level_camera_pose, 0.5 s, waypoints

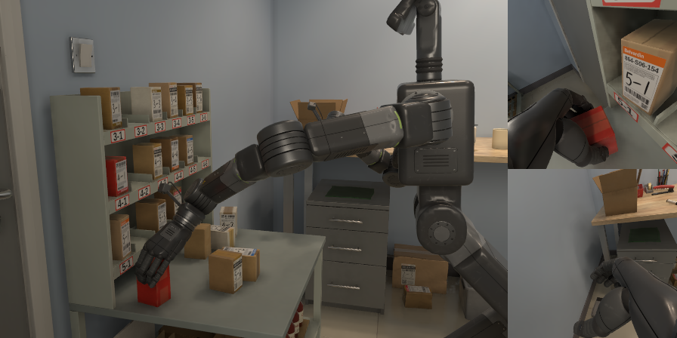R 156 276 1745, -73 64 22, 29 0 96, 75, tips 15 2 125, 21 92 125, 4 92 125, -13 92 121, -28 94 108. L -255 461 1053, -33 93 18, 47 0 88, 49, tips 15 -10 125, 21 -74 126, 4 -75 125, -13 -73 122, -27 -91 109. Base. Camera 1237, 0 19 98, 100 1 0
R539569686427564522529500596075t500500500i500500500m500500500r500500500l500500500 L436615513467593518547500588049t500500500i500500500m500500500r500500500l500500500 B500500500

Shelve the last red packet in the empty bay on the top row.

R539569686427564522529500596076t500499500 L438609513472593523557497582031t500482498i500508499m500505500r500501499l500503500
